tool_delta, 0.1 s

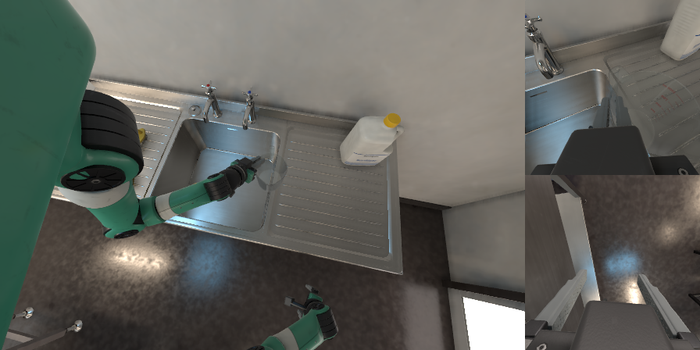R 160 864 -173, 0 100 0, -41 0 -91, 80. L -9 663 318, 47 61 64, 84 -8 -54, 9. Base. Camera 1718, 0 93 36, 100 0 0

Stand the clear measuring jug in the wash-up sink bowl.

R500500500500500500500 L492433485520502486492 B500500500
